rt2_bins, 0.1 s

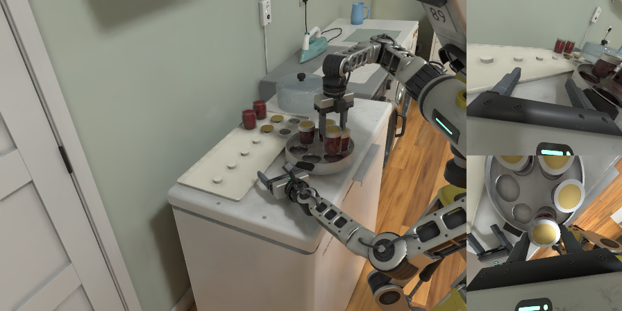R 279 -319 993, 0 0 -100, -96 -27 0, 59. L 477 -261 897, 37 -93 -9, -93 -37 0, 90. Base. Camera 566 759 1619, 3 -84 -54, -99 3 -10

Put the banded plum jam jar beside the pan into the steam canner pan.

0 128 128 124 128 127 129 141 128 128 128 128 128 128 47 128 128 128
